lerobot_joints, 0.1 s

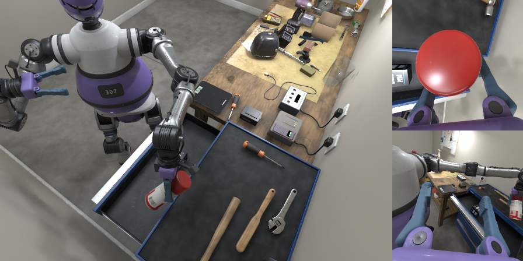R joints 44 34 -10 128 -59 70 -20, 328 -97 1246, -15 99 -7, 99 15 -1, 100. L joints 94 17 -70 41 71 -82 -87, 749 222 1105, 42 -7 -90, 85 -31 42, 66. Torso joints 240. Camera 967 232 1816, -51 15 -85, 21 98 4
{"right_j1.pos": 44.0, "right_j2.pos": 34.0, "right_j3.pos": -10.1, "right_j4.pos": 127.5, "right_j5.pos": -59.0, "right_j6.pos": 69.8, "right_j7.pos": -19.8, "right_grip.pos": 100, "left_j1.pos": 94.2, "left_j2.pos": 17.0, "left_j3.pos": -70.4, "left_j4.pos": 41.2, "left_j5.pos": 70.6, "left_j6.pos": -82.0, "left_j7.pos": -86.7, "left_grip.pos": 66, "t1.pos": 239.5}

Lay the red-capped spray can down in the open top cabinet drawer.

{"right_j1.pos": 44.1, "right_j2.pos": 34.0, "right_j3.pos": -10.1, "right_j4.pos": 127.6, "right_j5.pos": -59.0, "right_j6.pos": 69.7, "right_j7.pos": -19.8, "right_grip.pos": 100, "left_j1.pos": 91.8, "left_j2.pos": 18.5, "left_j3.pos": -70.7, "left_j4.pos": 44.8, "left_j5.pos": 74.1, "left_j6.pos": -79.9, "left_j7.pos": -76.9, "left_grip.pos": 60, "t1.pos": 239.4}
